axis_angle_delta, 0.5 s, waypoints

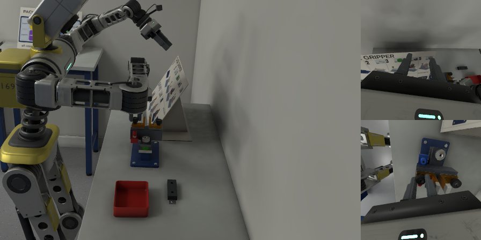R 348 56 161, 0 0 -100, 94 35 0, 22. L 462 297 390, 75 -18 -64, -24 -97 0, 45. Base. Camera 391 -1369 821, 8 90 -42, 100 -5 8

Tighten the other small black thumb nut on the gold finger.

right rotation: 0.05 -0.07 -1.00 0.4; gripper: 2.3
left position: 0.0 0.0 0.0
base: 0.0 0.0 0.0
